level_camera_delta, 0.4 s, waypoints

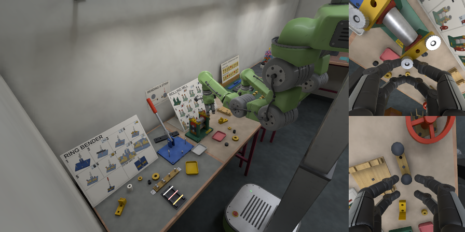R 456 746 1127, -1 100 0, 49 0 -87, 30, tips 18 -23 146, 18 23 146, -18 22 146, -18 -22 147. L 193 677 973, 16 99 0, 0 0 100, 17, tips 18 17 146, 18 -17 146, -18 -6 142, -18 4 142. Base. Camera 841, -4 58 82, 100 7 0

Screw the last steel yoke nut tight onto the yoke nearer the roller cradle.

R500500500500500500499t500500500i500499499m500500500r500501500 L493500487499601500485t500476489i500534482m500519489r500481489 B500500500
